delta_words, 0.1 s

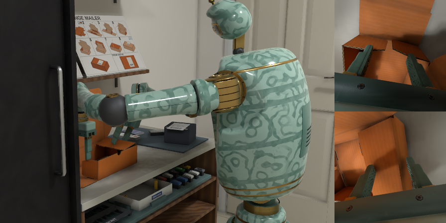R -183 464 1619, -40 91 -8, 46 28 84, 57. L -299 461 1437, 0 100 -3, -84 2 54, 62. Base. Camera 544, 0 21 98, 100 -1 0

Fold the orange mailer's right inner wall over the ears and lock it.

R left 6 down 10 away 2 tipaway 9 cw 2 tipright 2 L down 9 near 1 tipaway 0 open 1 B500500500
